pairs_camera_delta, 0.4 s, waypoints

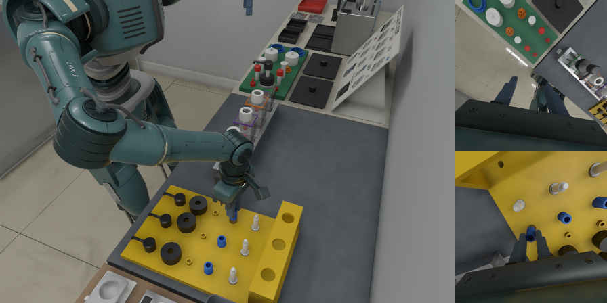R 15 144 846, 0 73 68, -55 57 -61, 19. L 68 -487 1148, 1 73 68, 9 68 -73, 56. Base. Camera 740, 0 -73 -68

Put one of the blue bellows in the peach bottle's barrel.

R: position x=+22 y=-154 z=-1 rotation rx=+0.0 ry=-0.1 rz=+0.1 grip=-5 | L: position x=+0 y=+0 z=+0
